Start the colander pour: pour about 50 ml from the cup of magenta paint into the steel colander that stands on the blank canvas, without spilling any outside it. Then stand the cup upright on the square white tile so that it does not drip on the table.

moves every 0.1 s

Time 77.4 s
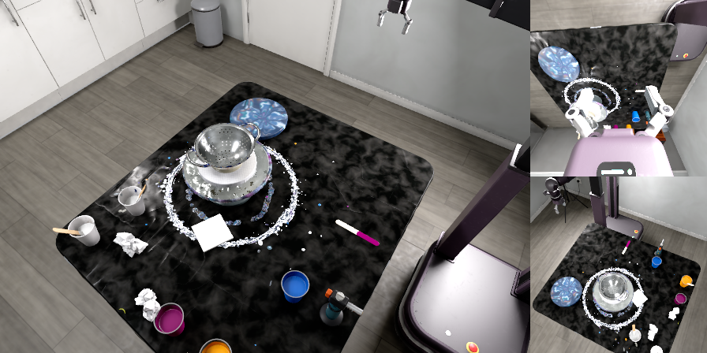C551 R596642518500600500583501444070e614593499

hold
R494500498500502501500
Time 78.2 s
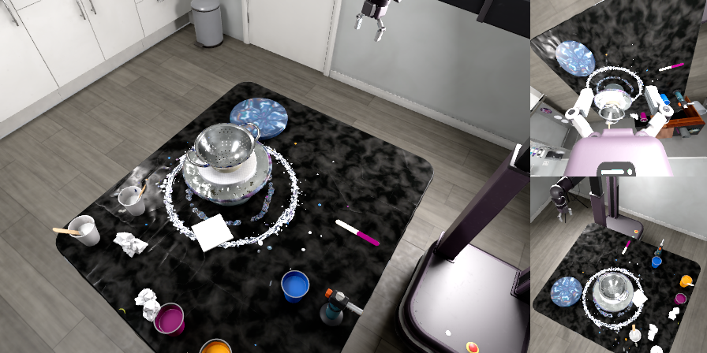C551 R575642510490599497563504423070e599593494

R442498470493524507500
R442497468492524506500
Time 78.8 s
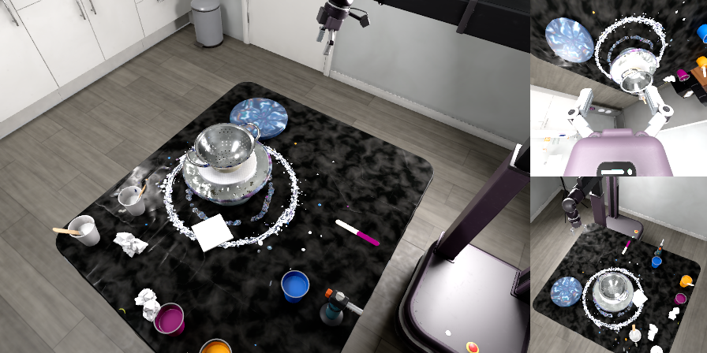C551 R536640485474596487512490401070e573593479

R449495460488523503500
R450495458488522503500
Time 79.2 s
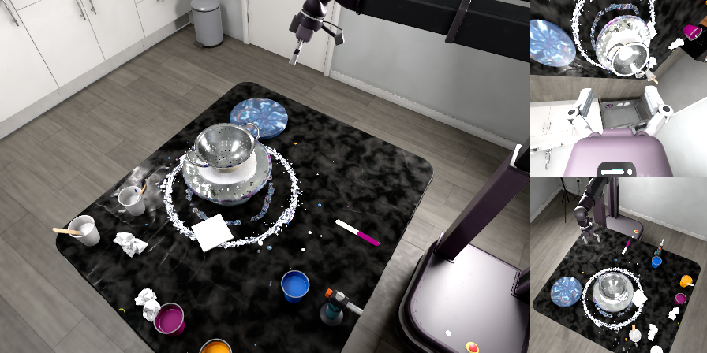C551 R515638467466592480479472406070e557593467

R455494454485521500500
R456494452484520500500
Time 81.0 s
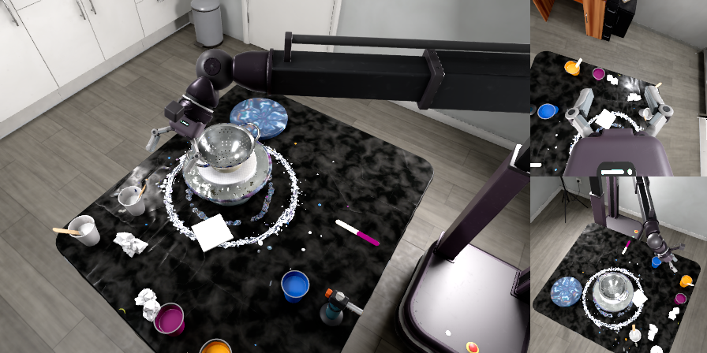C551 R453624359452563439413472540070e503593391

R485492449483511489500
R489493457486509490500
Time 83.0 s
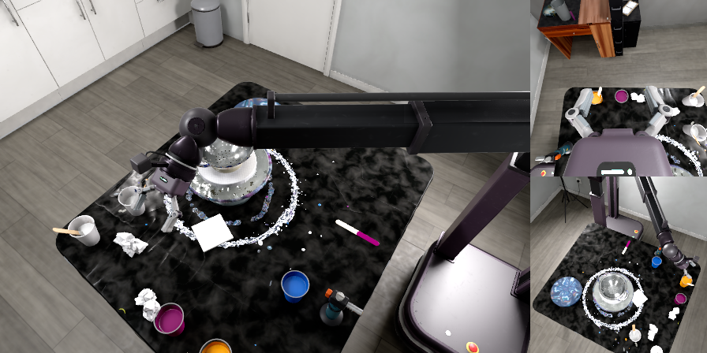C551 R447638337453557432418500557070e496609372

R500527500e499522499
R500527500e500522499
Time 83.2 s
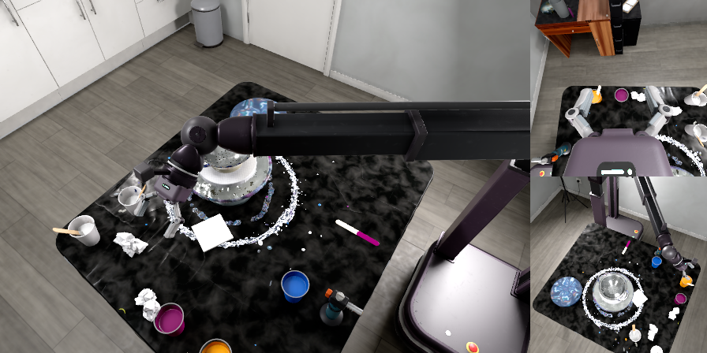C551 R447644337453557433418500557070e496614371

R500525500e500522499
R500526500e500522499
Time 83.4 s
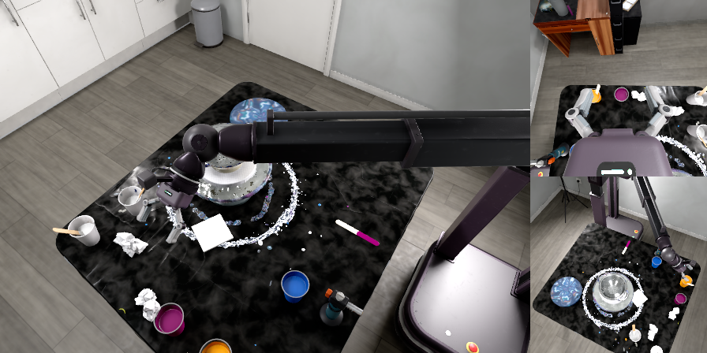C551 R447648337453557432418500557070e496619371

R500526500e500522499
R500526500e500522499
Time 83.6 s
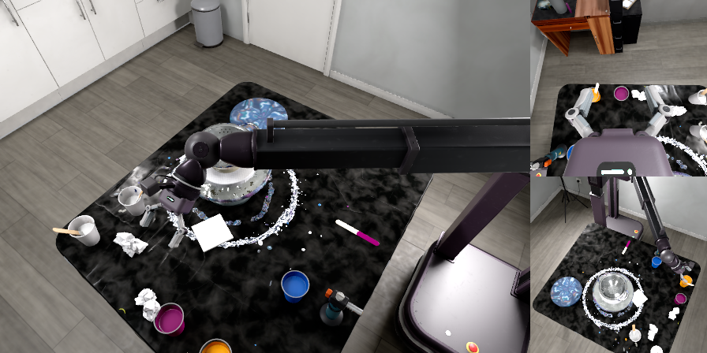C551 R447654337453557433418500557070e496624371

R500526500e500522499
R500526500e500522499
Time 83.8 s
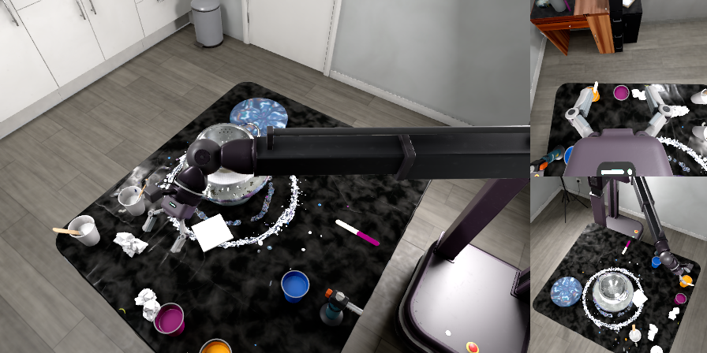C551 R447659337453557433418500557070e496629371

R500526500e500522499
R500525500e500522500
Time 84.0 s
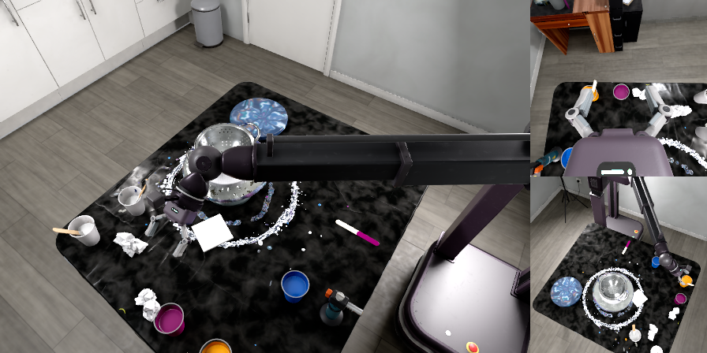C551 R447664337453557433418500557070e496634371

R500525500e500522500
R500526500e500522499
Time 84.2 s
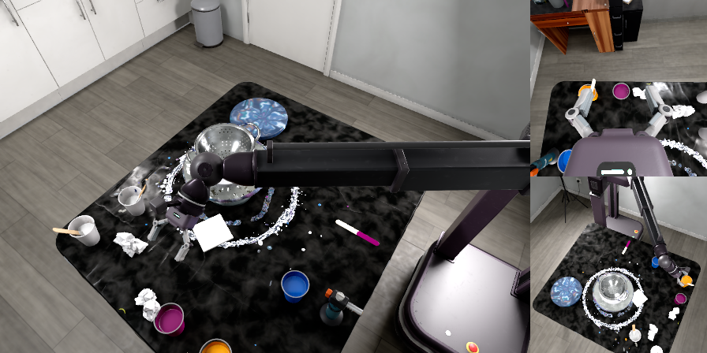C551 R447667337453557432418500557070e496639371

R500527500e500522499
R500527500e500522499
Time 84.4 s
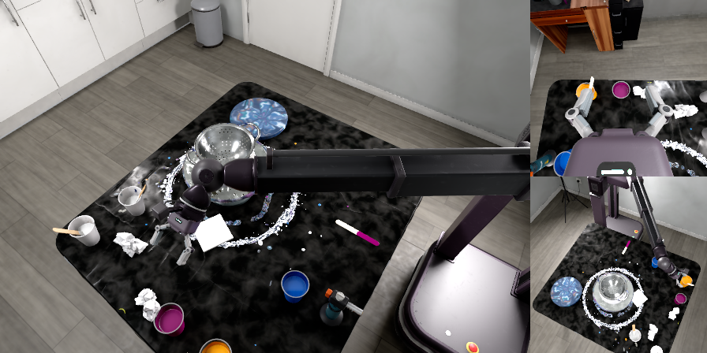C551 R447674337453557433418500557070e496644371

R500525500e500522500
R500525500e500522500
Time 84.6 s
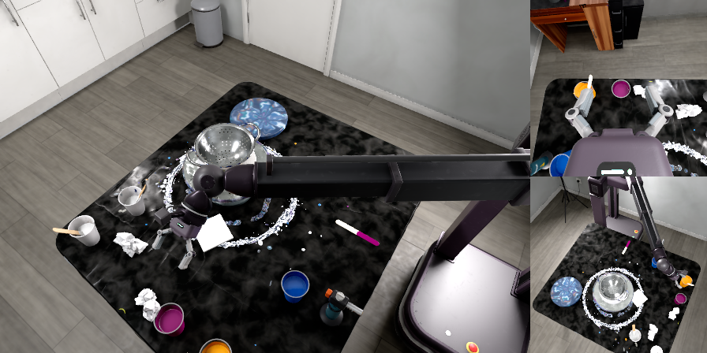C551 R447677337453557433418500557070e496649371

R500525500e500522500
R500526500e500522499
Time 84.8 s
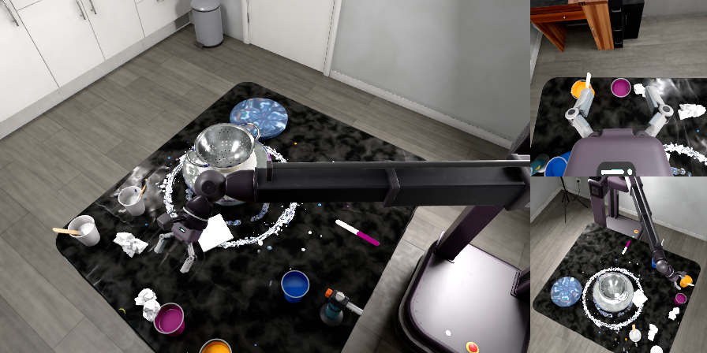C551 R447683337453557432418500557070e496654371

R500525500e500522499
R500526500e500522499
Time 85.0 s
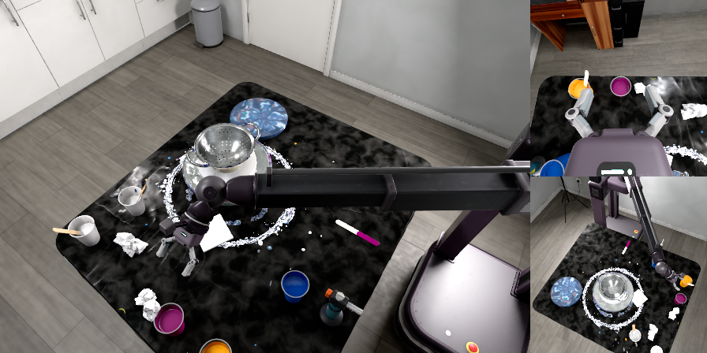C551 R447688337453557432418500557070e496659371

R500526500e500522499
R500526500e500522499
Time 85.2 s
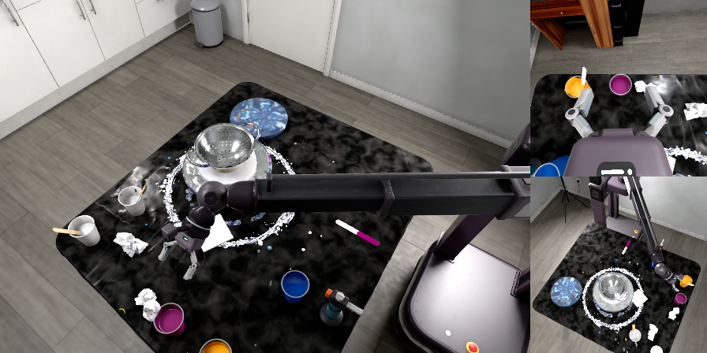C551 R447693337453557432418500557070e496664371

R500526500e500522499
R500526500e500522499
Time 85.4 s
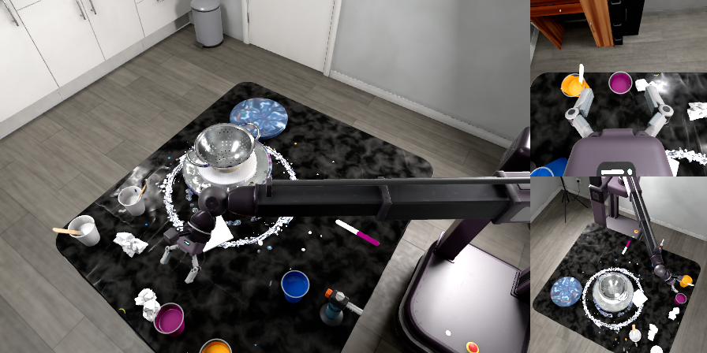C551 R447699337453557433418500557070e496669371

R500526500e500522499
R500526500e500522499
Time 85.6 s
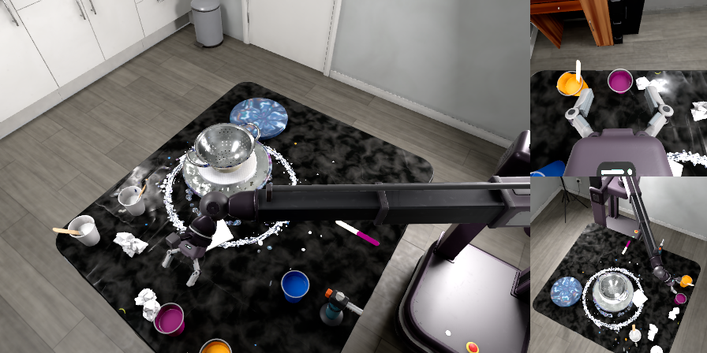C551 R447704337453557433418500557070e496674371

R500526500e500522499
R500525500e500522499
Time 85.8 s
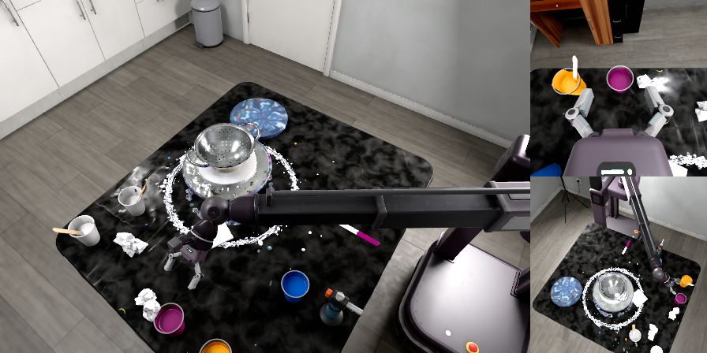C551 R447709337453557433418500557070e496679371

R500525500e500522500
R500523500e500522500
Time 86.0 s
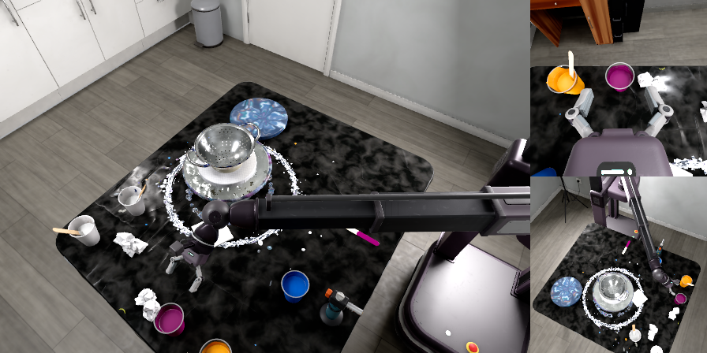C551 R447713337453557432418500557070e496684371

R500521500e501522501
R500517500e501519501
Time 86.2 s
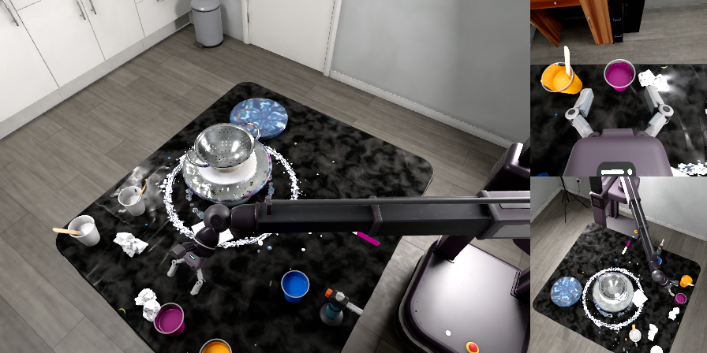C551 R447718337453556432418500557070e496689372

R500512500e500513500
R500507500e500507500
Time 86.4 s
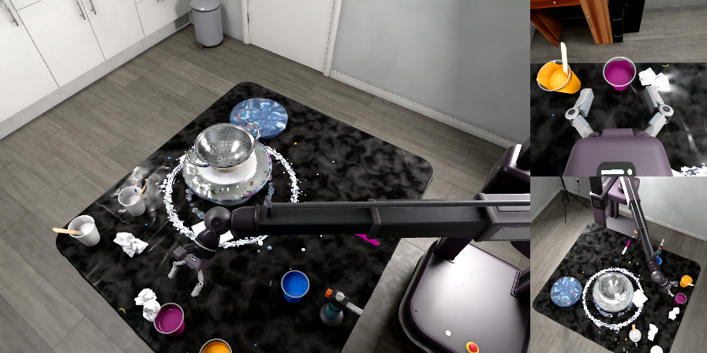C551 R447720337453555432418500557070e496692372

R500504500e500504500
hold
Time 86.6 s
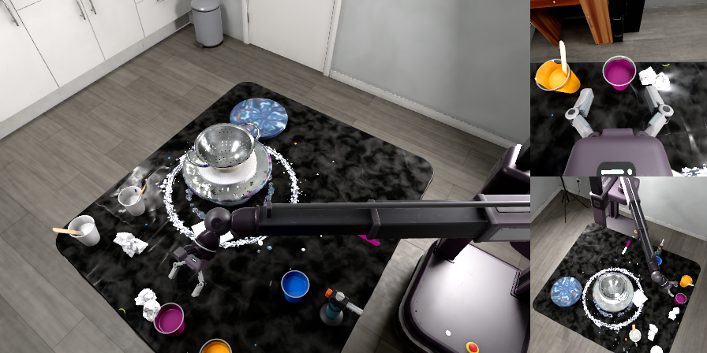C551 R447721337453555432418500557070e496693372

hold
hold
R500501500
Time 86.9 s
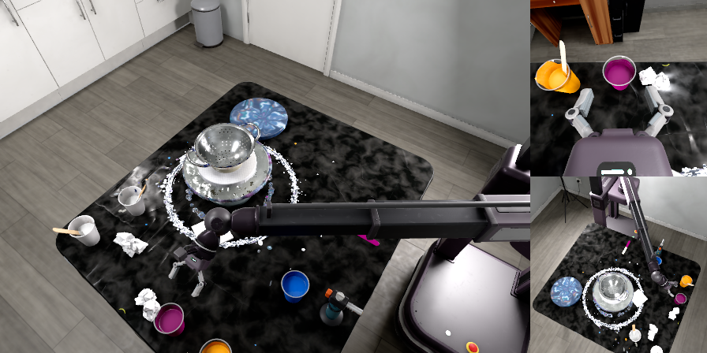C551 R447721337453555432418500557070e496694372

R500505500e500505499
R500512500e500512499
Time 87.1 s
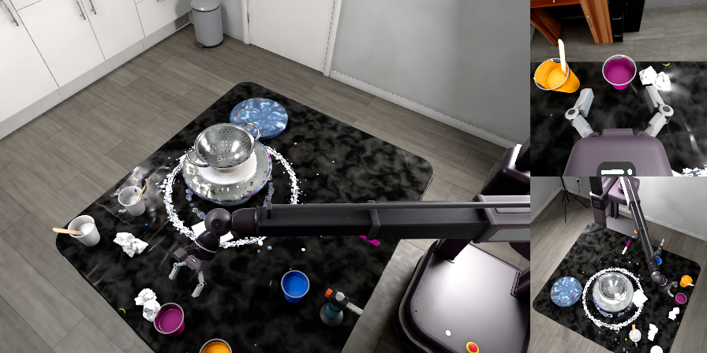C551 R447722337453555432418500557070e496694372

R500519500e500518499
R500526500e499522498
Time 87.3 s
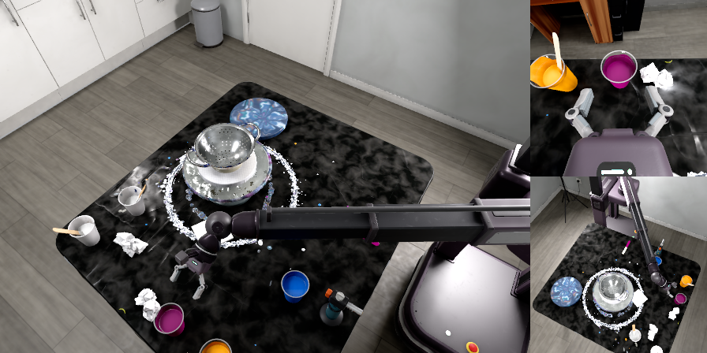C551 R447727337453556432418500557070e496698372

R500529500e499523498
R500527499e499522498
